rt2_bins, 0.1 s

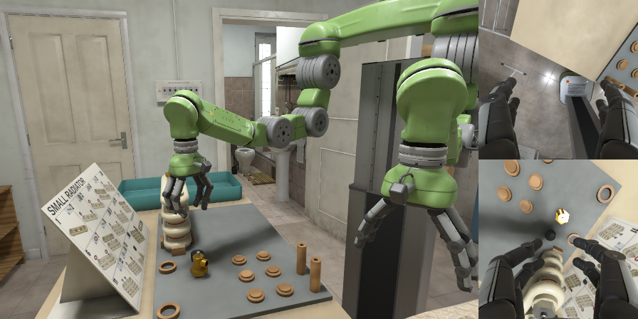R 589 -222 185, -1 -1 -100, 99 10 -1, 47, tips 19 -32 146, 18 31 146, -18 32 146, -18 -32 146. L 461 253 210, 0 0 -100, 0 -100 0, 126, tips 18 74 147, 18 -74 147, -18 -74 147, -18 74 147. Base. Camera 925 391 458, -62 -75 -21, -77 64 -2

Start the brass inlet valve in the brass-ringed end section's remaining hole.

0 129 137 112 128 128 145 160 128 128 128 128 128 128 128 128 128 128 128 128 128 128 128 128 128 128 0 128 128 128 128 128 128 128 128 128 128 128 128 128 128 128
